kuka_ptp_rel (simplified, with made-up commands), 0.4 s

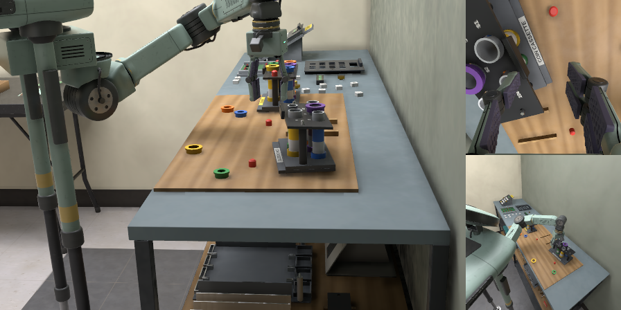R joints -10 113 70 96 65 106 47, 572 -318 167, 2 0 -100, -65 76 -1, 59. Torso joints 572. Base. Camera -180 -1604 502, 43 85 -31, 89 -46 -5

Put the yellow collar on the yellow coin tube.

PTP_REL {A1 -10.72, A2 -2.19, A3 -4.98, A4 19.03, A5 -4.24, A6 -3.77, A7 -11.21}
